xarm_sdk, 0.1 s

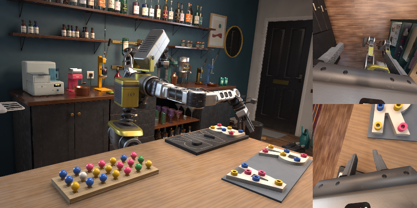R 455 -544 92, 37 -43 -82, -76 -65 0, 42. L 313 254 284, 0 0 -100, 0 -100 0, 110. Base. Camera -626 -1509 473, 45 87 -20, 89 -44 6
right.set_servo_cartesian([454.6, -544.0, 92.0, -179.8, -34.5, -49.5])
right.set_gripper_position(322)
left.set_servo_cartesian([313.4, 254.4, 284.2, 180.0, 0.0, 0.0])
left.set_gripper_position(850)
base.move(0.0, 0.0, 0.0)

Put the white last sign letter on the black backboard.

right.set_servo_cartesian([467.4, -593.4, 92.0, -179.9, -34.4, -48.4])
left.set_servo_cartesian([313.5, 254.4, 284.1, 180.0, 0.0, 0.0])
base.move(-0.2, 0.0, 0.0)
